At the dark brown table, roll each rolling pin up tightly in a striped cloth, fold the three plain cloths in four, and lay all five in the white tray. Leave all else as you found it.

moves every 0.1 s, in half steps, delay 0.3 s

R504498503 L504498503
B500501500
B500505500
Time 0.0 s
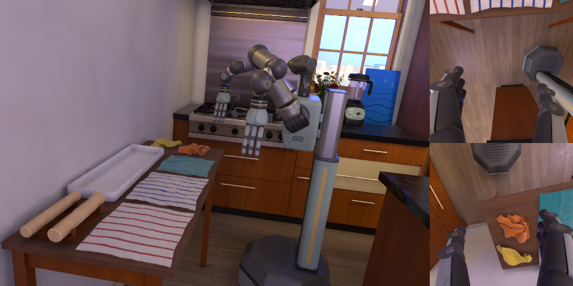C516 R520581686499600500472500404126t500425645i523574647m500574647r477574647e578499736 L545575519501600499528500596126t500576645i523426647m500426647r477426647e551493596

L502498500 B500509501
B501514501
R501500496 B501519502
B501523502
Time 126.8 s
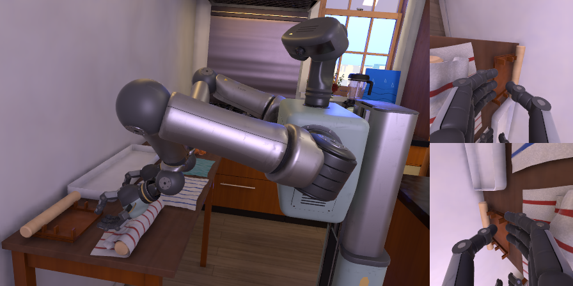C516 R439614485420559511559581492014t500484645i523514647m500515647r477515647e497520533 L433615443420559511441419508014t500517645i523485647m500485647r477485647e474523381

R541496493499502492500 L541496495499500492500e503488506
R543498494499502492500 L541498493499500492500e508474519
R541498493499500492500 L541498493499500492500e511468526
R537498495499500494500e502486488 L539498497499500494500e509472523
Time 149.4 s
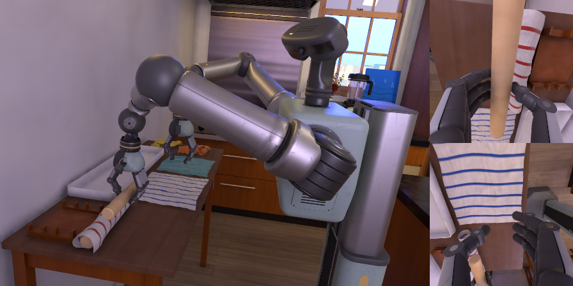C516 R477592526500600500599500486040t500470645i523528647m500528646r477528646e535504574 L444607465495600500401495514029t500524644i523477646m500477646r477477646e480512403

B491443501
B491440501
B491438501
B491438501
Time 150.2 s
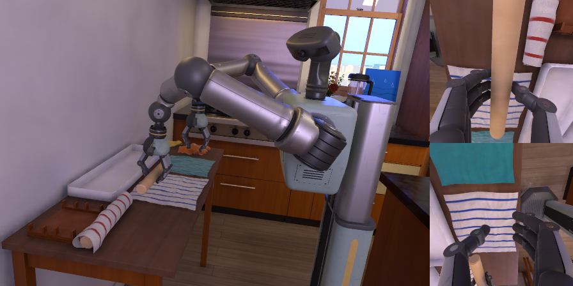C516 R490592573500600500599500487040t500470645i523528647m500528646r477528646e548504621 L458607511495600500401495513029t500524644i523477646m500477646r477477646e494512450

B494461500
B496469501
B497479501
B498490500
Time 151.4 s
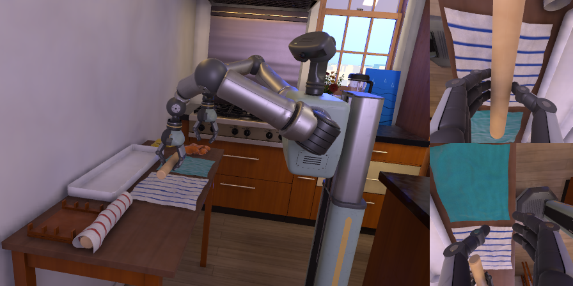C516 R498592602500600500599500487040t500470645i523528647m500528646r477528646e555504647 L466607540495600500401495513029t500524644i523477646m500477646r477477646e502512476

L503500496
R502498498 L508516501500500498500
L511532506
L511540506500502498500
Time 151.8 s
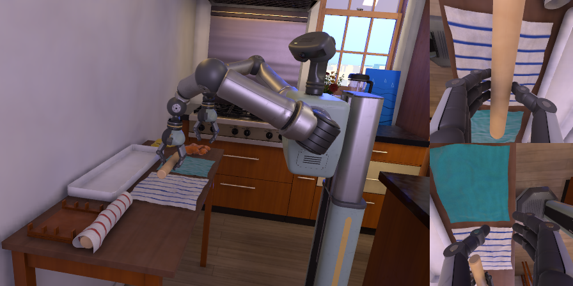C516 R498592602500600500599500487040t500470645i523528647m500528646r477528646e555504647 L466607540495600500401495513029t500524644i523477646m500477646r477477646e502512476

L514540504501502496500
L514540504
L514540504501500496500
L514538504
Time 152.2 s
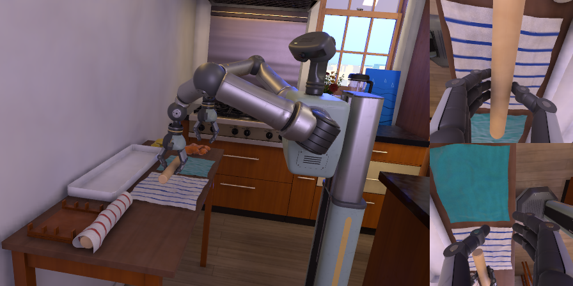C516 R498592602500600500599500487040t500470645i523528647m500528646r477528646e555504647 L468614541497600500401497514029t500524644i523477646m500477646r477477646e500517477

L511536506500500498500
L508522503
hold
hold
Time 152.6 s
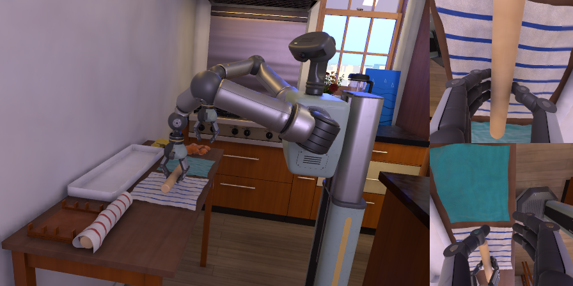C516 R498592602500600500599500487040t500470645i523528647m500528646r477528646e555504647 L470623542499600500401499514029t500524644i523477646m500477646r477477646e498523479

hold
L502506498
L502518498
L502522498
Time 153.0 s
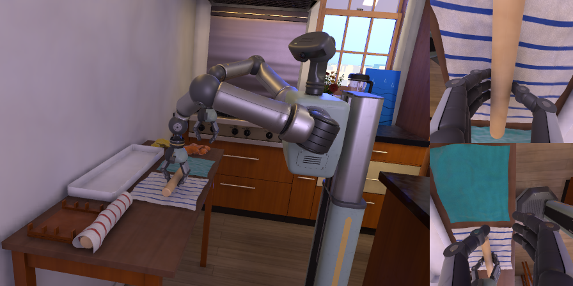C516 R498592602500600500599500487040t500470645i523528647m500528646r477528646e555504647 L471625543500600500401500514029t500524644i523477646m500477646r477477646e498524479

L503520496
L503510496
hold
hold
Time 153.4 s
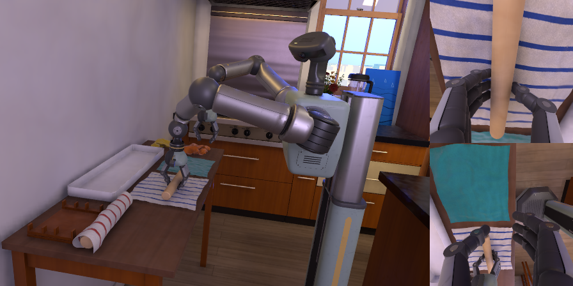C516 R498592602500600500599500487040t500470645i523528647m500528646r477528646e555504647 L471630543500600500401500514029t500524644i523477646m500477646r477477646e498527480

L502500498
hold
L502500498
Lt500481493i500512496m500510498r500513496
hold
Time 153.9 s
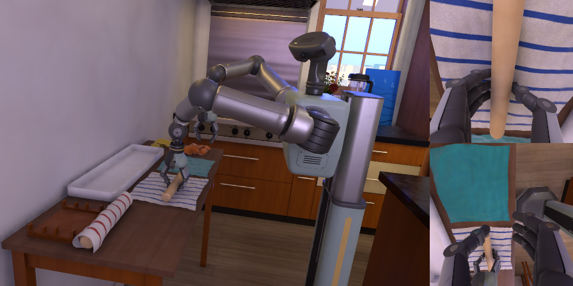C516 R498592602500600500599500487040t500470645i523528647m500528646r477528646e555504647 L471631543500600500401500514029t500524644i523477646m500477646r477477646e497527480

hold
L502498498t500490497i500506498m500505499r500507498
Lt500499500i500500501m500500499r500500501
Lt500501500i500499500m500499500r500499500
Li500499500
Lt500500499i500499499m500499499r500499499
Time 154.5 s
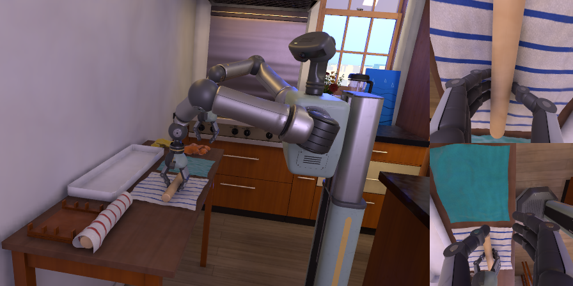C516 R498592602500600500599500487040t500470645i523528647m500528646r477528646e555504647 L471631543500600500401500514030t500525644i523476646m500476646r477477647e497528480

Lt500500499m500499500
Lt500502500i500498500m500497500r500497500
Lt500502500i500498500r500498500
Lt500502500m500499500
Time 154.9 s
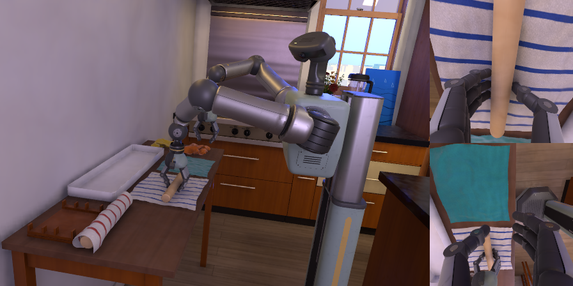C516 R498592602500600500599500487040t500470645i523528647m500528646r477528646e555504647 L471631543500600500401500514034t500526644i523475646m500475646r477475646e497527480

Lr500498500
R502506488 L501484496t500502500i500499500m500499500
R498522469502502500500 L501460496
R496534455 L503446492t500501501
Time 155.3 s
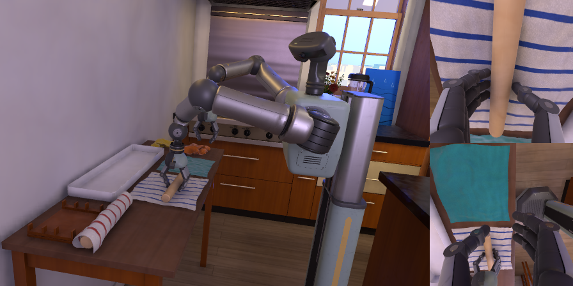C516 R498592602500600500599500487040t500470645i523528647m500528646r477528646e555504647 L471631543500600500401500514038t500528644i523473646m500473646r477473646e497527480

R497538449 L506450485t500501501i500499501
R497538449 L509466479
R495538447 L513480476e503482478
R495536449 L516488472e503484476
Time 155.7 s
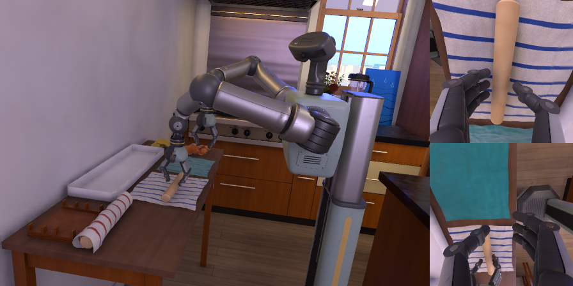C516 R497599594500600501599500486040t500470645i523528647m500528646r477528646e548505643 L471622542499600500401499514040t500530645i523472646m500472646r477472646e498522477

R493534449 L519492466
R493532447 L523496465
R493532445e457512456 L523496463
R493534447 L526500459
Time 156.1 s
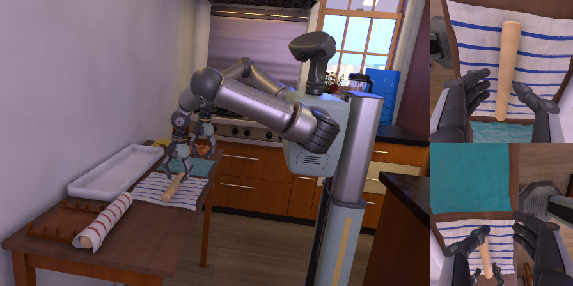C516 R496608583500600500599500486040t500470645i523528647m500528646r477528646e539509636 L474619536500600500401500514040t500530645i523471647m500472646r477472646e499518471

R493536445 L530506456
R495538447 L532516456
R494538451 L534526458
R497544461 L529536466
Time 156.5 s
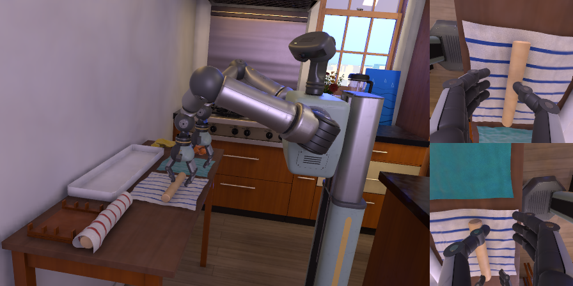C516 R494615571500600500599500486040t500470645i523528647m500528646r477528646e530512627 L480619527500600500401500514040t500530645i523471647m500472646r477472646e499518461

R499552474 L519548476
R500542488 L512542487
R501520496 L506520497500502500500
hold
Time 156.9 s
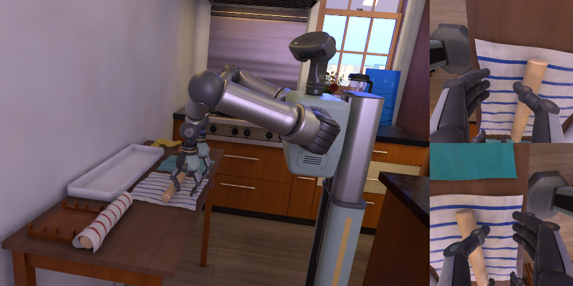C516 R492626562500600500599500486040t500470645i523528647m500528646r477528646e523518620 L485627520500600500401500514040t500530645i523471647m500472646r477471646e499522455

hold
hold
hold
hold
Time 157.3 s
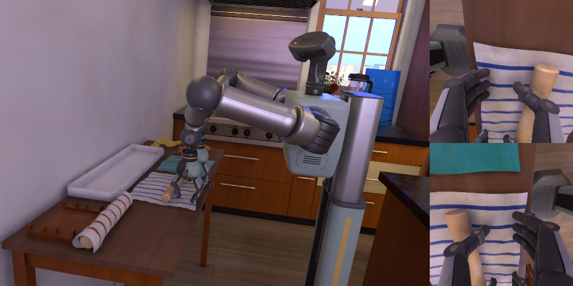C516 R492628562500600500599500486040t500470645i523528647m500528646r477528646e522520619 L486630519500600500401500515040t500530645i523471647m500472646r477471646e498524454

R500498502 L500498502
hold
R502498502
hold
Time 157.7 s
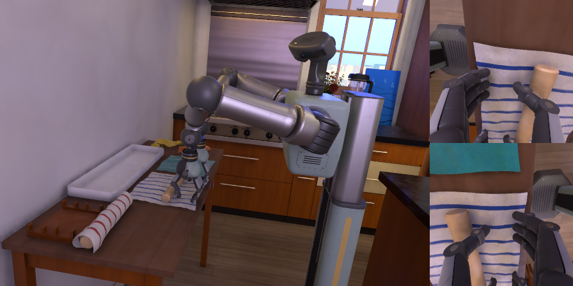C516 R492628562500600500599500486040t500470645i523528647m500528646r477528646e522520619 L485630519500600500401500515040t500530645i523471647m500472646r477471646e498524455

hold
R502504500 L502506500
R504510499e497500494 L504510501
R504514499e495504491 L504512499
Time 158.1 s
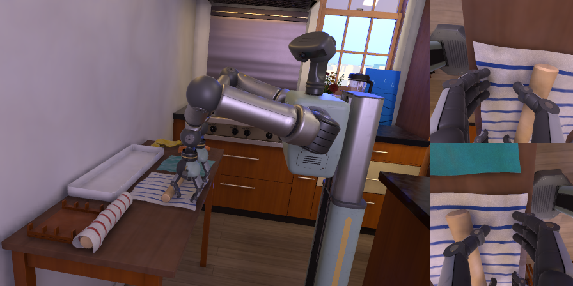C516 R492628562500600500599500486040t500470645i523528647m500528646r477528646e522520620 L485630519500600500401500515040t500530645i523471647m500472646r477471646e498524455

R502510498 L502512498
R502506500
hold
R502502500
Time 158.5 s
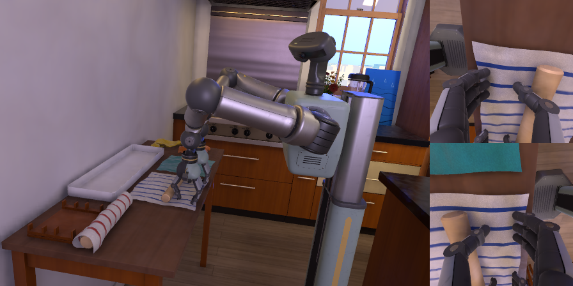C516 R492631562500600500599500486040t500470645i523528647m500528646r477528646e522521619 L486632519500600500401500515040t500530645i523472646m500472646r477472646e498525455

hold
Rt500502500i500498500m500499500r500499500 Lt500498500i500501501m500501501r500501501
R500502500t500505500i500495500m500495500r500495500 Lt500495500i500504500m500504500r500504500
R498502500 L498506500
R498502502t500505500i500495500r500495500 L496506499t500495500i500505500m500505500r500505500
R498502502t500505500i500495500m500496500r500495500 L496506499t500495500m500504500r500504500
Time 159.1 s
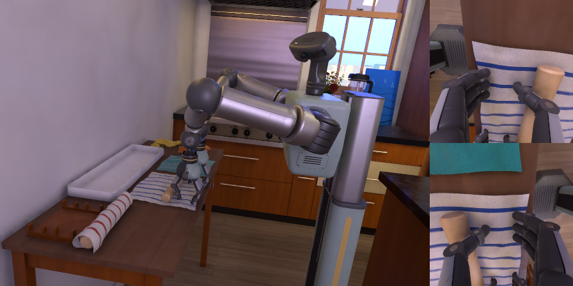C516 R492631562500600500599500486039t500471645i523527647m500527646r477527646e522521619 L486632519500600500401500515039t500529645i523472646m500472646r477472646e498525456

Rt500505500i500495500m500496500r500495500 L496506499t500495500i500504500m500504500r500504500
R500502502t500505500i500495500m500496500r500495500 L496506499t500495500i500504500m500504500r500504500
R498504502t500505500i500495500m500496500r500495500 Lt500495500m500504500r500504500
R498504502t500505500i500495500m500496500r500495500 L498504498t500495500i500504500m500504500r500504500
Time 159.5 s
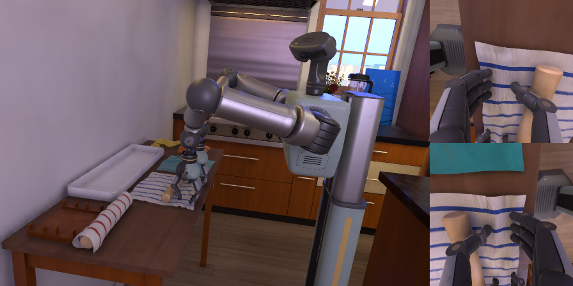C516 R491631562499600500599501486029t500475645i523522647m500522646r477521646e522521618 L485632520500600500401500515029t500524645i523476646m500477646r477477646e498525456

R498504502t500505500i500495500m500496500r500495500 L498504498t500495500m500504501r500504501
Rt500505500i500495500m500496500r500495500 L498504500t500495500i500503501r500504501
R500504500t500505500i500495500m500496500r500495500 L498504500t500495500i500503501m500504500r500504500
R500504502t500505500i500495500m500496500r500495500 L496506499t500495500i500504501m500505500r500505500
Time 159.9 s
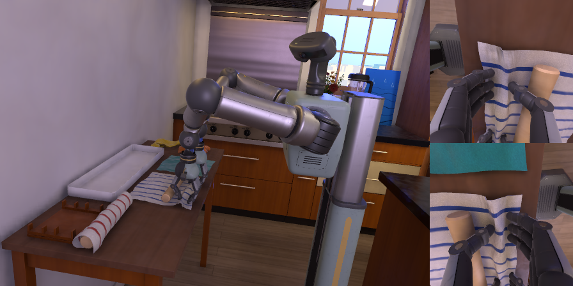C516 R490631562499600500599501486020t500480645i523516647m500517646r477516646e522521618 L484632520500600500401500515021t500520645i523480646m500481646r477481646e498525456

R500504502t500505500i500495500m500496500r500495500 Lt500495500i500504501m500506500r500506500
R500504502t500505500i500495500m500496500r500495500 L498506500t500495500i500505500
Rt500505500i500495500m500496500r500495500 L498506498t500495500i500505500m500505500r500505500
Rt500505500i500495500m500496500r500495500 Lt500495500i500505500m500505500r500505500
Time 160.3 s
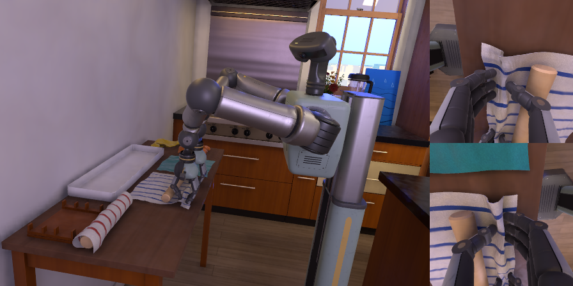C516 R489631562499600500599501486010t500485645i523511647m500513646r477511647e521521618 L483632520500600500401500515013t500515645i523484646m500484647r477486647e498525456

R502504500t500505500i500495500m500496500r500495500 Lt500495500i500504500m500505500r500505500
Rt500505500i500495500m500496500r500495500 Lt500494500i500504500m500505500r500505500
Rt500505500i500496500m500496500r500495500 Lt500494500i500504501m500505500r500505500
Rt500501500i500497500m500495500 L502506498t500493499i500504500m500501499r500506499
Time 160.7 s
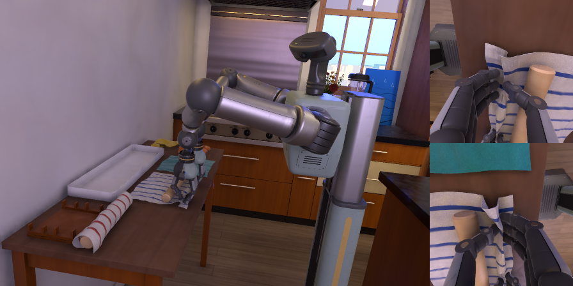C516 R489631562499600500599501486002t500489645i523505647m500509646r477505647e521521618 L483632520500600500401500515003t500511645i523490646m500490647r477492647e498525456

Rt500502499i500499499m500499499r500499499 Lt500498499i500505500m500501499r500506500
Rt500511495i500495498m500494498r500494497 Li500506499
Rt500520490i500491495m500490495r500490495 Li500505500
Rt500525486i500488494m500486494r500487494 Lt500489495i500503498m500504498r500504497
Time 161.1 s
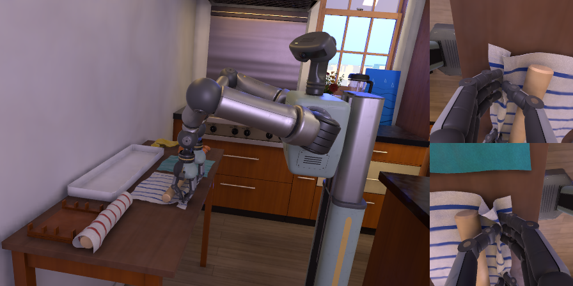C516 R489631562499600500599501486000t500490646i523501647m500507647r477502647e521521618 L483632520499600500401499515000t500508646i523494647m500491647r477496647e498525456

Lt500481490i500506496m500508496r500508495
Ri500495497r500491495 Lt500474486i500509495m500512495r500511494
Ri500498499 Lt500477487i500507496
R504504503502502500500
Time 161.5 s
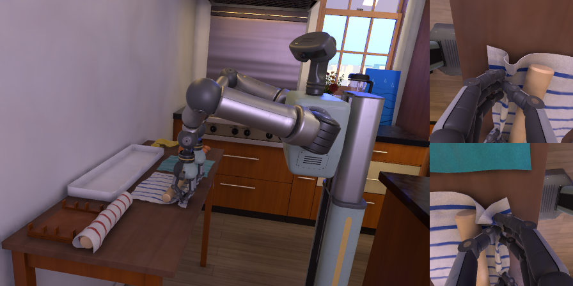C516 R489631562500600500599500486000t500492645i523493642m500509647r477497645e521521618 L483632520499600501401499515000t500508645i523499646m500492646r477499646e498525456

hold
hold
R504504503500500500500
Le499498506
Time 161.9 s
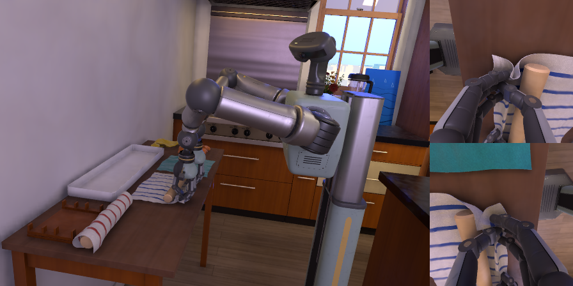C516 R489631562499600500599501486000t500492645i523490641m500509647r477497645e521521618 L483632520499600501401499515000t500502643i523505642m500491646r477502645e498525456

Le504478515
Le507466523
L504506497e510458530
Le510460530
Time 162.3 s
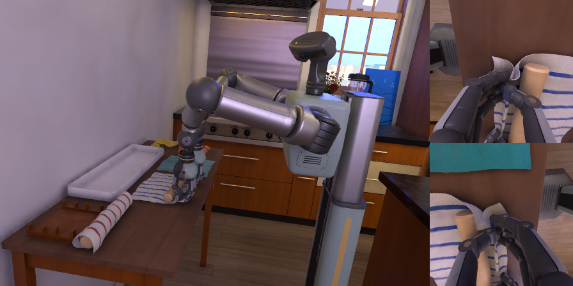C516 R489631562499600500599501486000t500492645i523490641m500509647r477497645e521521618 L483632520500600501401499515000t500502643i523506642m500491646r477502645e498523457

R501496504501500496500 L503496496499498496500
R497482504499500492500 L499484496499498492500
R492472503499502490500 L492476497497500490500
R488470502499502490500r500495497 L488470498497500490500m500516494
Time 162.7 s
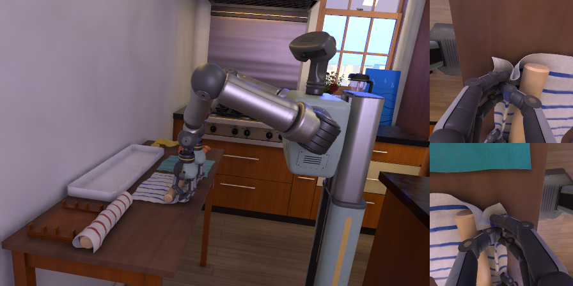C516 R489630562500600500599500486000t500492645i523490641m500509647r477496645e521521618 L483632520500600500401500514000t500502643i523506642m500490647r477504644e500515462

R484472502499500490500t500520488 L488472502499500490500
R480474501497500490500 L481476504500500488500
R477478503498500488500 L477480503498500488500
R475484505498500488500 L475484503498500488500
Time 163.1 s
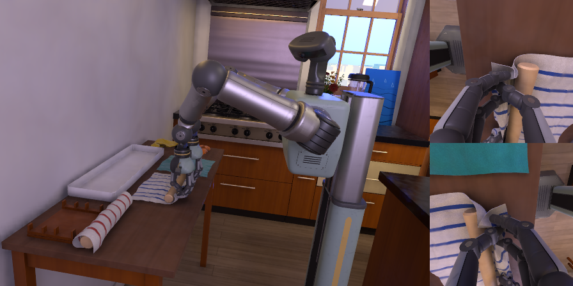C516 R486625563508600499599492486000t500496644i523490641m500512648r477491642e521519616 L480626520508600499401508514000t500499642i523506641m500488648r477510641e501513462

R473488502498500488500 L473486504498500488500t500485490
R471490504500500488500 L471490502498500488500
R471492504500500488500r500499500 L471494502498500488500
R471496504500500488500 L471496502498500488500t500499499i500493504m500509497r500490504
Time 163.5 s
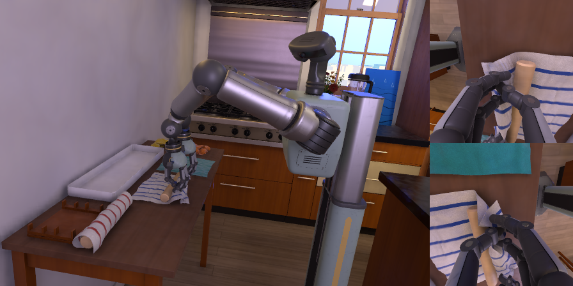C516 R481621564518598497597482486000t500496643i523490641m500512648r477490641e520518611 L474623521518598498403518514000t500499642i523507641m500488648r477510641e501513468

R471498506499500490500 L471498504498500488500
R469498504499500490500 L471500504499500490500t500501500m500508498
R471498504499500494500 L471500504499500494500m500507498
R471498502 L471500502t500502500i500497501m500504498r500496501
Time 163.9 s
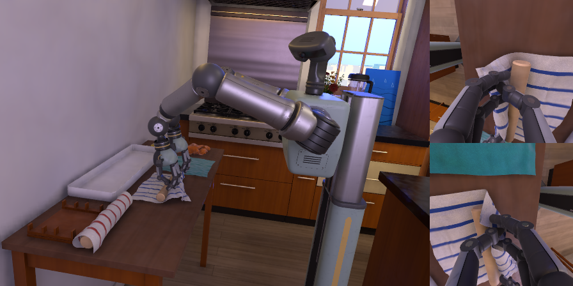C516 R474620565527596497595473486000t500496643i523490641m500512648r477490641e516520602 L468622522528596496405528514000t500501643i523502644m500488648r477504644e500517477

R473498502500500500500 L473500502t500502500i500497501m500503499r500497501
R473500504 L473500502500500500500t500501500m500503499
R473502504 L473502502t500499499m500503499
R473504504 L477504503
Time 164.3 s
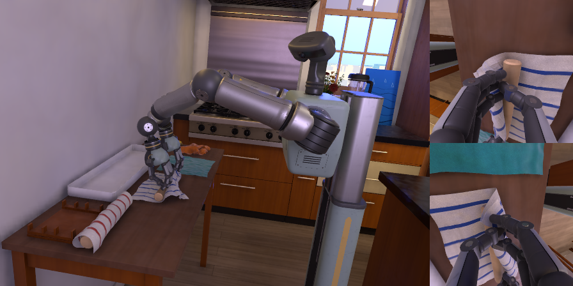C516 R467620566530595496594469486000t500497643i523490641m500512648r477490641e514523592 L461622523531595496406531513000t500504644i523499645m500490647r477499645e500521485

R482502502 L488502502m500503499
Lt500497499i500501500m500504499r500503500
Lt500488495i500505498m500508497r500507498
Lt500481490i500509496m500513495r500511496
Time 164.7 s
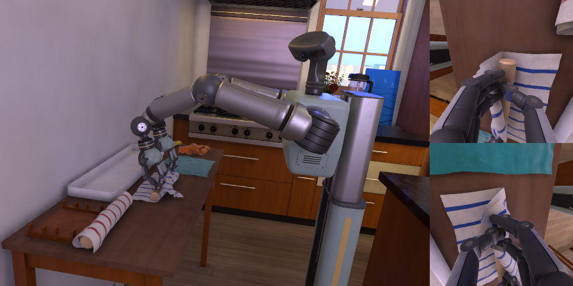C516 R461621566531595496594469486000t500497643i523490641m500512648r477490641e512527585 L456622524531595496406531513000t500505644i523498646m500490647r477498646e501524491

L504498499t500479488i500509495m500514493r500511495
Lt500482489m500515493r500507496
Lt500484490r500503498
R506500501 Lt500486491i500501500
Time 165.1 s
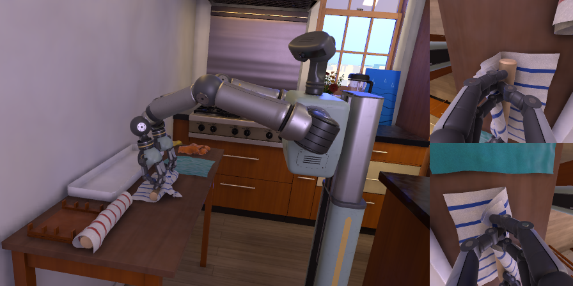C516 R461621566530595496594469486000t500497643i523490641m500512648r477490641e512527585 L456622524531595496406531514000t500499642i523505643m500488648r477507643e501524491

R508500501 Lm500518493
hold
hold
hold
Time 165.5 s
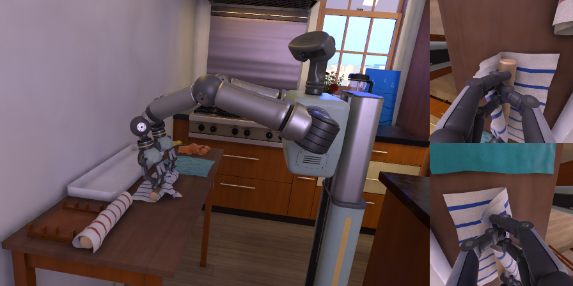C516 R461621567530595496594469486000t500497643i523490641m500512648r477490641e512527585 L456622524531595496406531514000t500497641i523507641m500487648r477510641e501524491

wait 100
L509488495501500508500t500488492i500498500m500517493r500498501e496494473
L515476492502500516500t500504499i500485504m500504497r500484505e494476441
L518470488503500521500t500524504i500470506m500484499r500466507e495470429
L522474489503500521500t500543504i500458505m500477500r500454505
L521480491503500521500t500539503i500468502m500479500
